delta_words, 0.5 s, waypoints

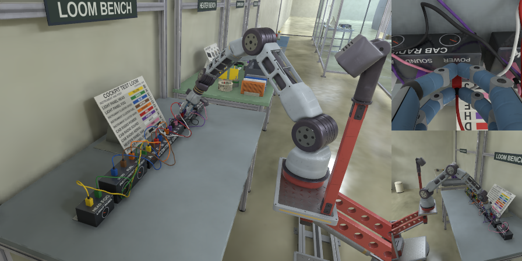R -39 591 1442, -45 88 16, -33 0 -94, 0, tips 18 -4 147, 18 6 147, -18 9 146, -18 -9 147. Base. Camera 679, 2 44 90, 100 -4 0

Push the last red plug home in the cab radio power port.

R right 1 down 16 near 1 tipaway 0t500511495i500483491m500484493r500518492
